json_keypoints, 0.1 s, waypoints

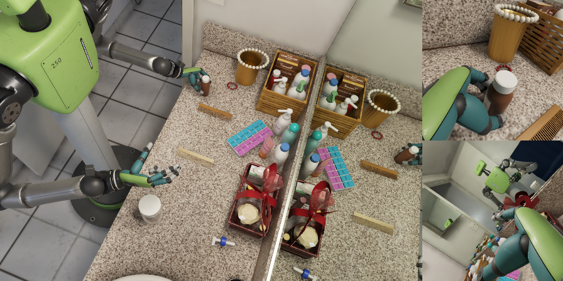R 468 -116 306, 31 94 14, 94 -33 11, 96, tips 15 -12 123, 24 105 124, 6 106 125, -10 40 67, -21 38 63. L 411 375 38, 72 -18 -67, -24 -97 1, 35, tips 15 -20 124, 24 -69 126, 6 -70 125, -10 -43 56, -22 -42 51. Camera 697 -452 1166, -12 46 -88, 92 39 8
{"right": {"points": [430.5, -229.0, 289.2, 413.7, -97.2, 299.6, 522.5, -135.4, 312.5], "thumb": [15.0, -12.3, 123.0], "index": [23.7, 105.4, 124.3], "middle": [6.1, 106.3, 125.3], "ring": [-9.8, 40.3, 67.5], "little": [-21.4, 38.4, 63.4]}, "left": {"points": [324.7, 396.3, 117.9, 404.8, 348.0, 37.9, 417.7, 401.2, 37.5], "thumb": [14.9, -19.9, 124.2], "index": [24.1, -68.9, 125.6], "middle": [6.0, -70.4, 125.1], "ring": [-10.0, -42.8, 55.8], "little": [-21.8, -41.8, 50.7]}}

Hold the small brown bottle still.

{"right": {"points": [430.6, -229.0, 289.2, 413.7, -97.2, 299.7, 522.5, -135.4, 312.6], "thumb": [15.0, -9.7, 123.5], "index": [23.7, 101.4, 124.8], "middle": [6.1, 103.3, 125.3], "ring": [-9.7, 40.3, 66.7], "little": [-21.2, 38.8, 61.9]}, "left": {"points": [324.5, 396.5, 118.1, 406.3, 355.0, 38.1, 415.9, 394.6, 37.8], "thumb": [16.0, -28.4, 122.8], "index": [22.9, -64.2, 124.5], "middle": [6.5, -65.7, 124.1], "ring": [-10.1, -43.1, 55.8], "little": [-20.7, -40.1, 52.4]}}
